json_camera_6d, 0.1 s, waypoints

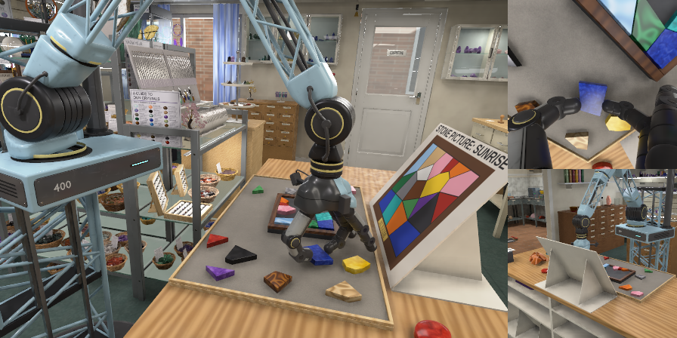R 133 176 647, -2 95 31, 89 -13 43, 33, tips 0 -30 158, 30 117 164, 0 26 160, -30 116 164. Camera 383, 4 -95 -30
{"arm": {"position": [0.133, 0.176, 0.647], "rotation": [-0.449, -0.282, 0.848, 0.893, -0.126, 0.431], "gripper": 0.033, "thumb": [0.000, -0.030, 0.158], "index": [0.030, 0.117, 0.164], "middle": [0.000, 0.026, 0.160], "ring": [-0.030, 0.116, 0.164]}}

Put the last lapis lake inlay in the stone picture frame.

{"arm": {"position": [0.147, 0.128, 0.684], "rotation": [-0.350, -0.291, 0.890, 0.937, -0.096, 0.337], "gripper": 0.018, "thumb": [0.000, -0.028, 0.157], "index": [0.030, 0.118, 0.162], "middle": [0.000, 0.024, 0.159], "ring": [-0.030, 0.113, 0.166]}}
